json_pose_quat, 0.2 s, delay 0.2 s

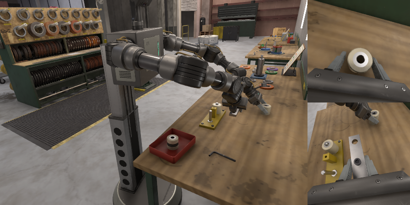R 596 4 125, 13 69 -71, 98 -18 0, 34. L 772 254 30, 69 -13 -71, -18 -98 0, 72. Base. Camera 577 -1005 592, -38 83 -40, 92 39 -7
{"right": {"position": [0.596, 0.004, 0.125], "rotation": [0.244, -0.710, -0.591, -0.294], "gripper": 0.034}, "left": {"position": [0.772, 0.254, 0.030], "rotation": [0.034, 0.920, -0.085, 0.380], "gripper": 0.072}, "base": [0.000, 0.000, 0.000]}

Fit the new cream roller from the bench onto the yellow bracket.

{"right": {"position": [0.596, 0.003, 0.127], "gripper": 0.024}, "left": {"position": [0.771, 0.253, 0.031], "rotation": [0.034, 0.921, -0.085, 0.380], "gripper": 0.045}}
